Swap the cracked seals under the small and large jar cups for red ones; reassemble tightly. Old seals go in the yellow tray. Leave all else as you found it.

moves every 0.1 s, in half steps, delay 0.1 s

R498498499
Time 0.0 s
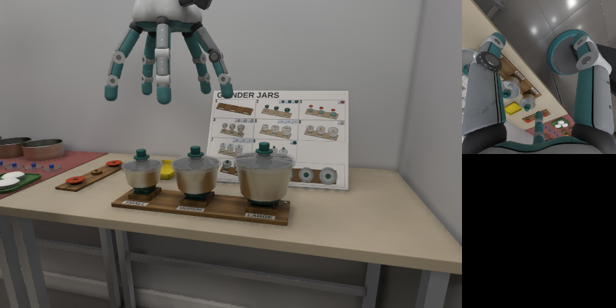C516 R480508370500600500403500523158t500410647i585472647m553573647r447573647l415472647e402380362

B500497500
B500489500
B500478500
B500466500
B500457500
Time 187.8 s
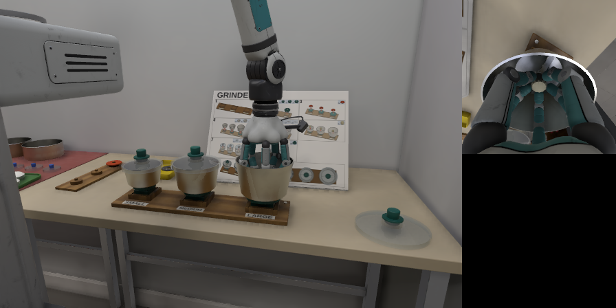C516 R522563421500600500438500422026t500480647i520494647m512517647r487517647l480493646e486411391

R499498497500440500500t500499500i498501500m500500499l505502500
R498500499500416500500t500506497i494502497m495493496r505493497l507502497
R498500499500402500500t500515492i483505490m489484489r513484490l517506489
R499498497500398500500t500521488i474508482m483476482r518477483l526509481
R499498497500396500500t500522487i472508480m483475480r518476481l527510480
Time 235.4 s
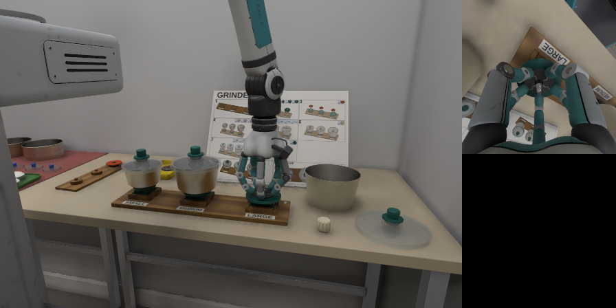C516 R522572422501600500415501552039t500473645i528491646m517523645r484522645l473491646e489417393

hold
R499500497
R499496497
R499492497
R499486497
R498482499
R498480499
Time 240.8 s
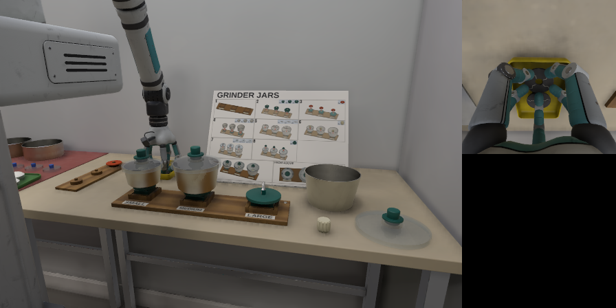C516 R443581491499600500460499592039t500473645i528490646m516522645r484522645l473491646e438437429

R502498497
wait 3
Ri494502498r502497498l505502498
R501496498t500498501i498501500m499500500r499500500l501500500
R501494498t500495501i502500501m502503501r497504501l496499501
R501494498t500494501i504499501m503505501r496505502l495498501
Rl495498501
Rl497499500
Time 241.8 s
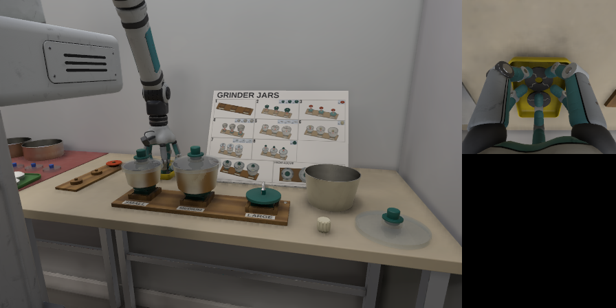C516 R443580491499600500460499592049t500467646i531490647m519526646r481526647l470490647e438436429

hold
Rr500501500
R502494497t500499500i501500500m501501500r499501500l499500500
R502480497
R501462498t500499500
R497440501l499500500
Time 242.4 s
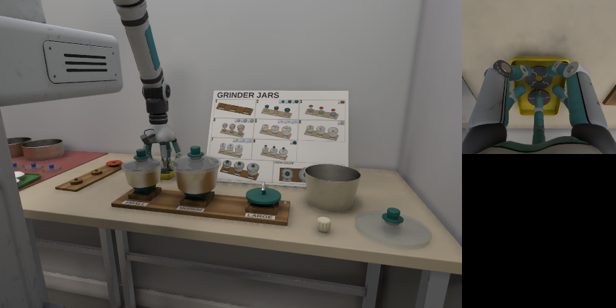C516 R443576491499600500460499592052t500466646i532490647m520528647r480527647l468489646e438433428

R492428502
R475430509
R455444518
R436466528
R422488532
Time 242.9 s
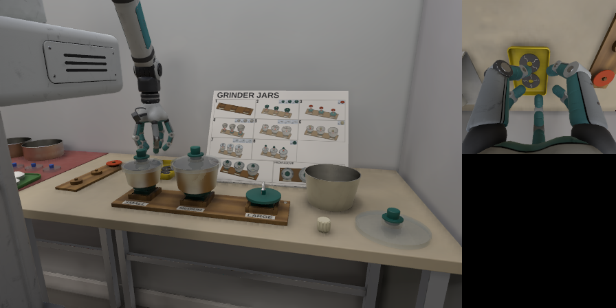C516 R433561495499600501460499592053t500466646i532490647m520528647r480527647l467489646e432424424

R416500535
R412502538
R408502538
R408502538
R413502536
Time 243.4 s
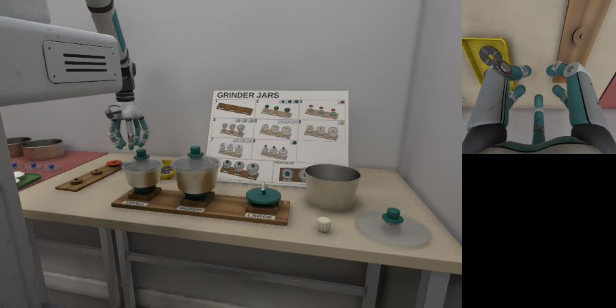C516 R408562505499600500460500592053t500466646i532490647m520528647r480527647l467489646e420434427

R421502534
R440500526
R462500515
R483498506
R496498500
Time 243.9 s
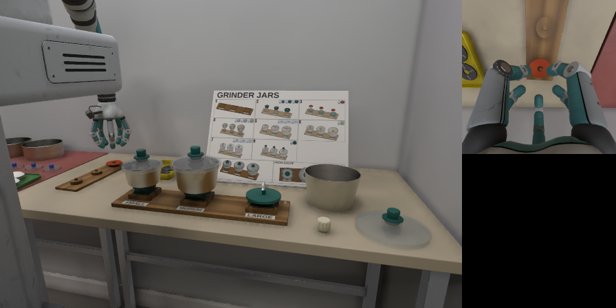C516 R393563512499600500460500592053t500466646i532490647m520528647r480527647l467489646e413443429

hold
hold
R504514497501500498500t500498500i502499500m501501500r499502500l498499500
R504532497t500494500i505498500m503504500r497505500l495498500
R501546498i505498500
R501552498500498500500
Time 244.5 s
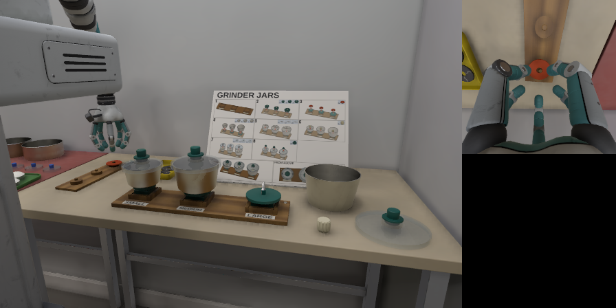C516 R394568512500600500460500592059t500462646i535489647m522530647r478530647l465488647e412448429

R502550497
R501540498m501501500
R501526498
R502518497
R502510497
